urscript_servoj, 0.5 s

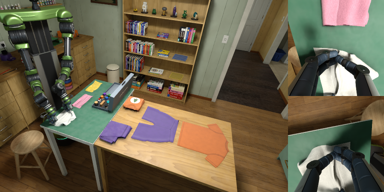R joints 16 11 86 21 -63 145, 582 -328 817, -1 0 -100, -97 -26 1, 0, tips 0 -2 144, 12 3 146, -12 2 146. L joints -46 29 59 -36 -70 -112, 533 -162 816, -1 0 -100, 97 25 -1, 0, tips 0 6 141, 12 -4 144, -12 -4 144. Torso joints 658. Base. Camera 1799 -695 1895, -49 65 -58, 77 63 6
servoj([0.2775, 0.1877, 1.5036, 0.3711, -1.1044, 2.5366]) # right
rq_move(255) # right
set_thumb([0.000, -0.002, 0.144]) # right
set_index([0.012, 0.003, 0.146]) # right
set_middle([-0.012, 0.002, 0.146]) # right
servoj([-0.8019, 0.5019, 1.0365, -0.6247, -1.2279, -1.9609]) # left
rq_move(255) # left
set_thumb([0.000, 0.006, 0.141]) # left
set_index([0.012, -0.004, 0.144]) # left
set_middle([-0.012, -0.004, 0.144]) # left
set_torso([0.658])
set_base([0.000, 0.000, 0.0000])

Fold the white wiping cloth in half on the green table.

servoj([0.2778, 0.1854, 1.5332, 0.3666, -1.1298, 2.5470]) # right
set_thumb([0.000, 0.021, 0.129]) # right
set_index([0.012, -0.016, 0.135]) # right
set_middle([-0.012, -0.018, 0.135]) # right
servoj([-0.8025, 0.4967, 1.0757, -0.6181, -1.2556, -1.9812]) # left
set_thumb([0.000, -0.010, 0.133]) # left
set_index([0.012, 0.009, 0.137]) # left
set_middle([-0.012, 0.010, 0.137]) # left
set_base([0.000, 0.000, -0.0002])
